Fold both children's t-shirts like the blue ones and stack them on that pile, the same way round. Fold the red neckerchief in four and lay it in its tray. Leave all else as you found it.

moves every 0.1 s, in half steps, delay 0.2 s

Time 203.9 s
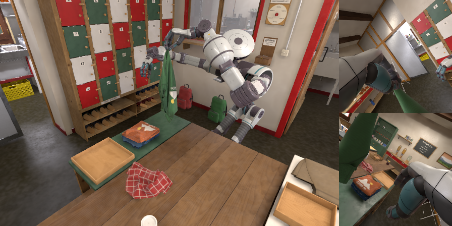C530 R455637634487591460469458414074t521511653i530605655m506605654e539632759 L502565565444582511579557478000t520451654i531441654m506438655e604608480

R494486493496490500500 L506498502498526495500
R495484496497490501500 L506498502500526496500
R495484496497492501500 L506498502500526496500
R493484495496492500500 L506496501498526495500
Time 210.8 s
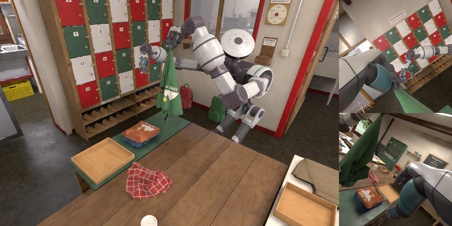C530 R451626630495587451492450414074t521511653i530605655m506605654e527643746 L508563568470588536556547432000t520451654i531441654m506438655e594615486

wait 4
R501496498498500499500 L498500499500504500500
R501492494 L498500499500508500500
R498484488497498501500 L497500497500512500500
R496476483496498500500 L496498494500516500500
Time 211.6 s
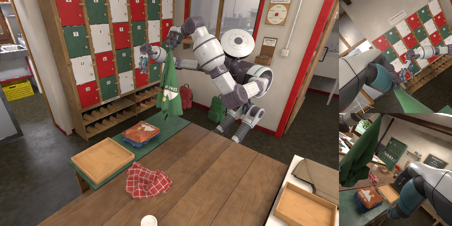C530 R451626630495587451492450414074t521511653i530605655m506605654e527643746 L508563568470588536556547432000t520451654i531441654m506438655e594615487

R498468480496498500500 L492498492500522500500e482496516
R498466475496498500500e479504473 L492500494500526500500
R498464475496498500500e479498473 L492500492500526500500
R498462475494496499500 L494498493500526500500
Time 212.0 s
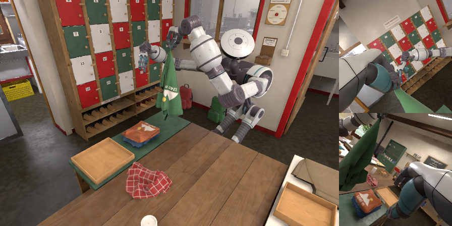C530 R451621627496586448492448415074t521511653i530605655m506605654e523644742 L507563567474588539549547427000t520451654i531441654m506438655e591615489

R498466475494496499500 L494500493500526500500
R498464475493498501500 L492500494500526500500
R498464475493498501500 L492500494498528499500
R498464475 L492498494498528499500
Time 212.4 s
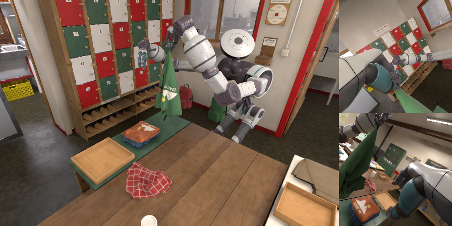C530 R451613621497583445495445417074t521511653i530605655m506605654e518645736 L506563565483588544532547418000t520451654i531441654m506438655e585615494

R498464475496498500500 L492498494500526500500e483474525
R500464474493498501500e490498483 L492500494500526500500e492464518
R500464474493498501500e483494473 L494500493498526499500e494458519
R500462476496498500500e479494467 L493498495498526499500e490458524
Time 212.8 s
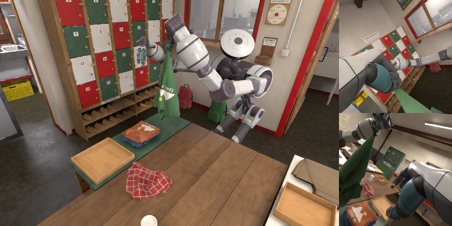C530 R450605616498581442496442419074t521511653i530605655m506605654e514645729 L505563564492588547515547413000t520451654i531441654m506438655e580612501

R498464475494496499500e480496465 L492498494498526499500e485464535
R496466474 L492500494500526500500e479468539
R497468477496498500500 L493500497500524500500e476472542
R500472480496498500500 L493500497498520499500
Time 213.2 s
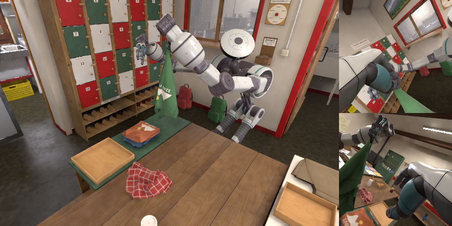C530 R450598611499579439497439421074t521511653i530605655m506605654e510643723 L504563563500588547500547412000t520451654i531441654m506438655e578604506

R499480487496500500500 L496498498498514499500
R499488493497500501500 L498498499498508499500
hold
R501498498
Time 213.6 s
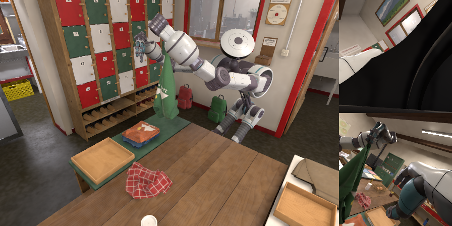C530 R450592606500577436499436423074t521511653i530605655m506605654e507642717 L503563562507588547486547413000t520451654i531441654m506438655e574599514

hold
hold
hold
L500500500
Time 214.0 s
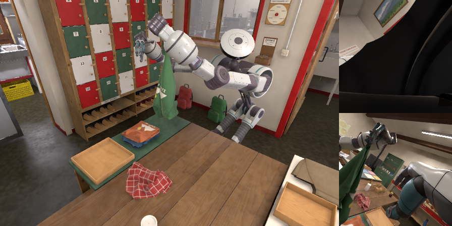C530 R450591605500577436499436423074t521511653i530605655m506605654e507641717 L502563562509588546484547413000t520451654i531441654m506438655e573598515

hold
hold
hold
hold
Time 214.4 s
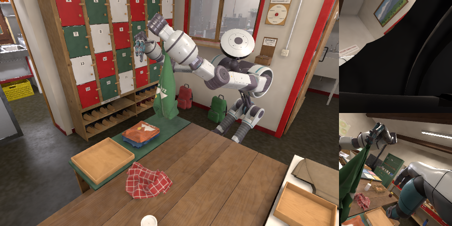C530 R450591605500577436499436423074t521511653i530605655m506605654e507641717 L502563562509588546484547413000t520451654i531441654m506438655e573598515

hold
hold
hold
hold
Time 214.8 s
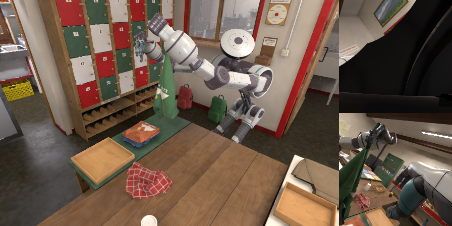C530 R450591605500577436499436423074t521511653i530605655m506605654e507641717 L502563562509588546484547413000t520451654i531441654m506438655e573598515

hold
hold
hold
hold
hold
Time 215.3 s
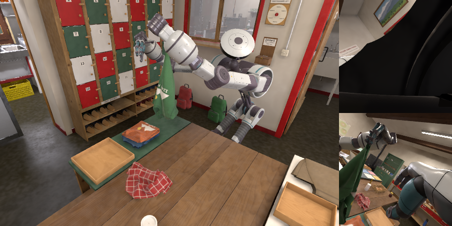C530 R450591605500577436499436423074t521511653i530605655m506605654e507641717 L502563562509588546484547413000t520451654i531441654m506438655e573598515

hold
hold
hold
hold
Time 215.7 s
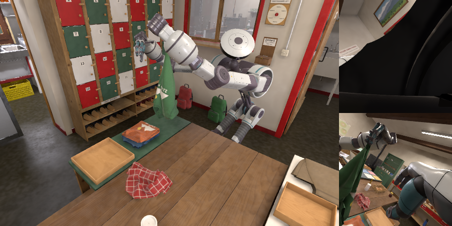C530 R450591605500577436499436423074t521511653i530605655m506605654e507641717 L502563562509588546484547413000t520451654i531441654m506438655e573598515

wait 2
L509500499
R500502500 L520500500497498501500
R500504500 L534500497496492500500
R501506498502500501500 L549500497496488500500
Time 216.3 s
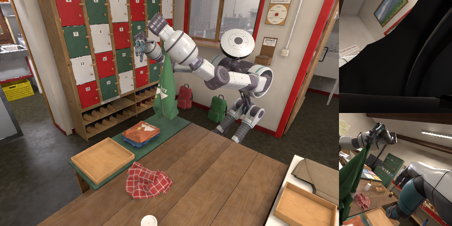C530 R450591605500577436499436423074t521511653i530605655m506605654e507641717 L503563562509588546484547413000t520451654i531441654m506438655e573599514

R501508498504500500500 L563502495496486500500e546530428
R501510498 L570504495496486500500e554524425
R501510498504500500500 L569506492494484499500e556522430
R501512498 L567506492494484499500e556520437
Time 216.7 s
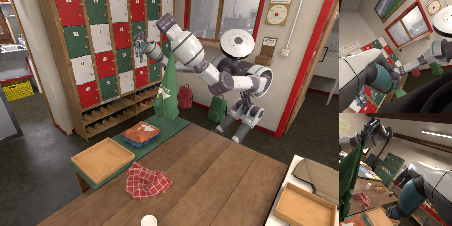C530 R449592605500577437499437423074t521511653i530605655m506605654e507642717 L512563562505590543490543410000t520451654i531441654m506438655e580604503

R500516500504500500500 L564510488494484499500
R500516500 L560510487496484500500
R501516498504500500500 L555514482496484500500
R501516498 L552514481494484499500
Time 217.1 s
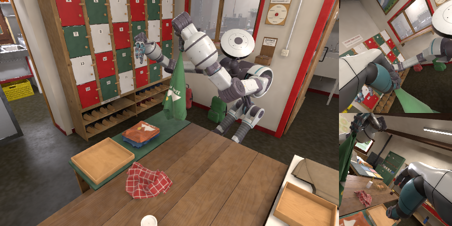C530 R450595605500579439499439421074t521511653i530605655m506605654e507642717 L526565560500592538501538408000t520451654i531441654m506438655e591608490

R501516498504500500500 L549516477494484499500
R503518499506500501500 L544520478494486498500e552510461
R508520497506500501500 L542530474493486497500e559512460
R511520496506500501500 L540540474493484497500
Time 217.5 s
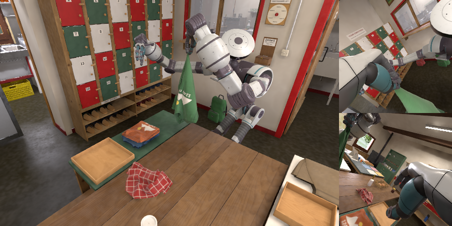C530 R450598605500581441499441419074t521511653i530605655m506605654e508643718 L537569556495594533512534407000t520451654i531441654m506438655e602611480

R513520495504500500500 L540548474494484498500
R516524494504500500500 L540556474494484498500
R517526492506500501500 L537560470493484497500
R517524492506498501500 L535560469492484499500
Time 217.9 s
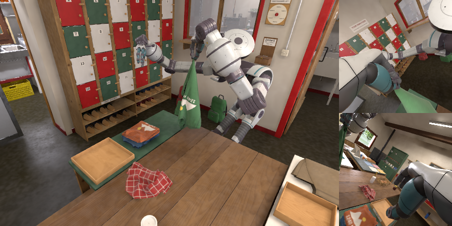C530 R452603604499583444499444417074t521511653i530605655m506605654e508643719 L545577550493596528524529407000t520451654i531441654m506438655e615616472

R518524493507498499500 L532560466492484499500e570530469
R517526492507500499500 L531558463493484497500e574526471
R517524490e506498511 L528556460495484496500e572524474
R516524489504500500500 L525552456494482498500
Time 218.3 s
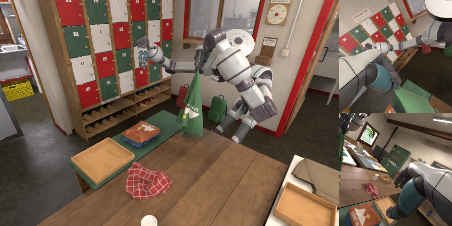C530 R455607603500585447500447415074t521511653i530605655m506605654e509644721 L552588544491597522534524409000t520451654i531441654m506438655e629623465

R516522489506500501500 L521550452496482498500
R516524487506500501500 L518550449497480497500
R514524487506500501500 L516550444497480497500
R514524487504500500500 L514548443497480497500
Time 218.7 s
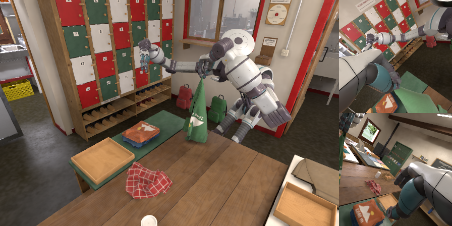C530 R459613601500587451499451413074t521511653i530605655m506605654e510645723 L558601534490598517547520414000t520451654i531441654m506438655e644628460

R517524486505500498500 L511548439497480497500
R517524486507500499500 L507548438494480498500e566512494
R516526483506500501500 L506548435494482498500e565508495
R516526483506498501500 L504550434496482498500
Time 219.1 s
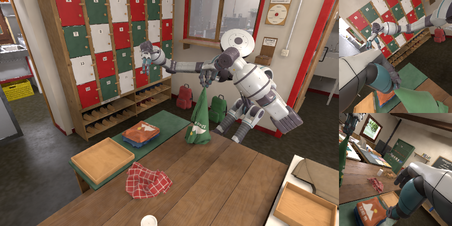C530 R462618598499589454499454411074t521511653i530605655m506605654e511646723 L561611523491598515558517421000t520451654i531441654m506438655e658633458

R518526484 L504550434497480497500
R518524484504500500500 L503550432497480497500
R518524484506500501500 L503550432496480498500
R519524482506500501500 L503550432496480498500
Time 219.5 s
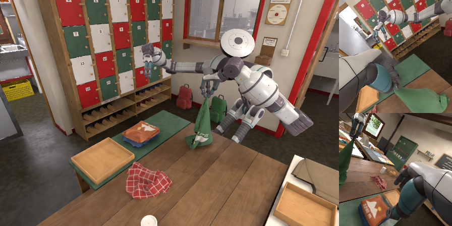C530 R466624594500591459500459409074t521511653i530605655m506605654e510647722 L562623508491599510570514430000t520451654i531441654m506438655e671636457

R519526480507500499500 L504550430494480498500
R519524482 L504550430494480498500
R519524482504500500500 L504552434496478498500e548500505
R519526482506500501500e497498497 L506554435497478497500e548498505
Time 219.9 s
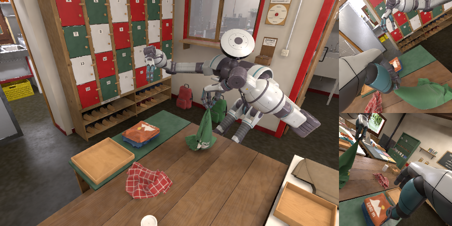C530 R470629591500593463499463407074t521511653i530605655m506605654e510647721 L563633493492599507580511441000t520451654i531441654m506438655e682638458

R521526481508500501500 L507552433497476497500
R521524481509500499500 L505554433499474497500
R521526481509500499500 L506558431499472497500
R519526480507500499500 L504558430497474497500
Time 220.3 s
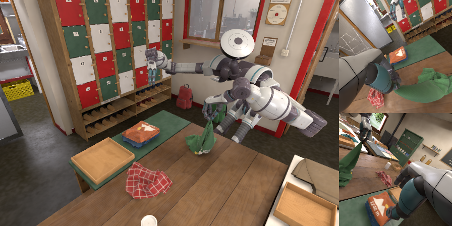C530 R474635587499594467499467406074t521511653i530605655m506605654e509648720 L564644479493600504589508455000t520451654i531441654m506438655e691639459

R522526479506500501500 L505558433497474497500
R524528480508500501500 L505558433499474497500
R524526480509500499500 L504558430498472499500
R523526477509500499500 L504558430496472498500
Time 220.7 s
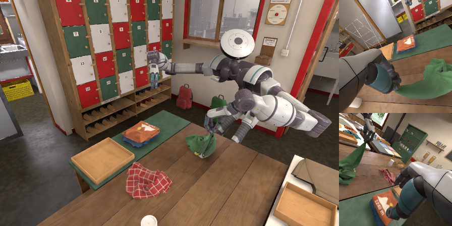C530 R478640583500596473499473404074t521511653i530605655m506605654e508649717 L565657464495600503596505473000t520451654i531441654m506438655e698640460

R523526477507500499500 L504558430497472497500
R522526479506500501500 L502558429497474497500e512498503
R524526480508500501500 L502556429497474497500e504502502
R525524478509500499500 L504552430499474497500e504506502
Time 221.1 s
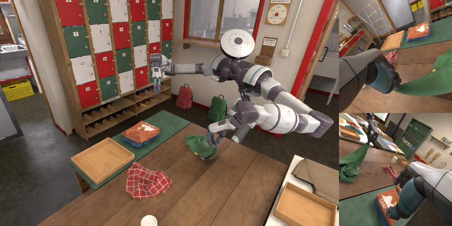C530 R483646579500598479499479402074t521511653i530605655m506605654e507650713 L566669449497600501600503492000t520451654i531441654m506438655e702641461

R525522478507500499500 L504552430499472497500
R523524477507500499500 L504552430496472498500
R522524479508498501500 L503550432498472499500
R522524479508500501500 L503548432498474499500
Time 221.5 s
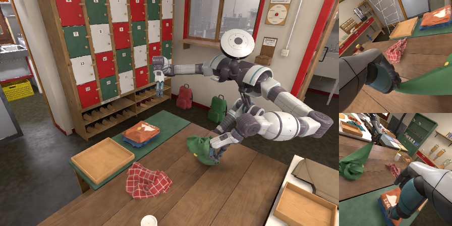C530 R488651575500599484499484401074t521511653i530605655m506605654e505651709 L567679436499600501600500509000t520451654i531441654m506438655e702642462

R525522478506500501500 L504546430497474501500
R525522478507500499500e493500480 L505548433497472501500
R524522480507500499500 L503546432497472501500
R524522480506500501500 L503544432497472501500
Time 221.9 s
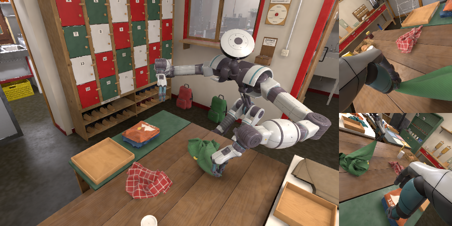C530 R493657570500599490499490401074t521511653i530605655m506605654e504652704 L568691419500600500595500530000t520451654i531441654m506438655e700645461

R523522477506500501500 L503546432498472499500
R523520477506500501500 L503544432498474499500
R522518479506500501500 L503538438497476501500
R521516483506500501500 L503530447497478501500
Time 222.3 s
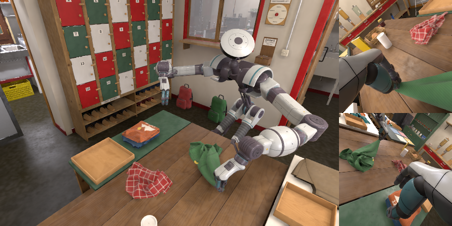C530 R498661566500600495499495400074t521511653i530605655m506605654e502652699 L570700404500600500587500549000t520451654i531441654m506438655e697648461

R514510488504500500500 L501520463498484499500
R508506492 L498512480500490500500
L498506490e496496498
R502502501
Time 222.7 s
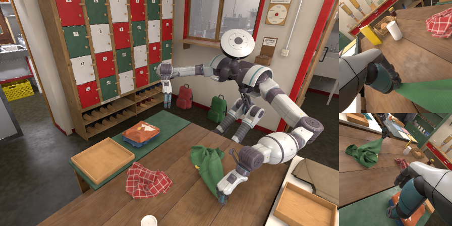C530 R502665562500600499499499400074t521511653i530605655m506605654e501653694 L570707393500600500579500562000t520451654i531441654m506438655e692651461

L500498500
L502500501498500499500
hold
hold
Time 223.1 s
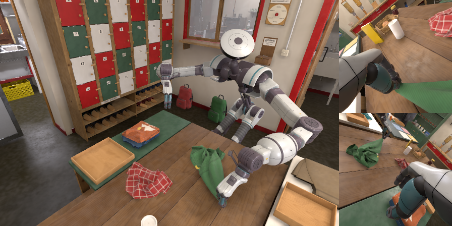C530 R503665562500600499499499400074t521511653i530605655m506605654e501653694 L570708392500600500577500563000t520451654i531441654m506438655e692651461

hold
L500514500
L500528500
L498536499
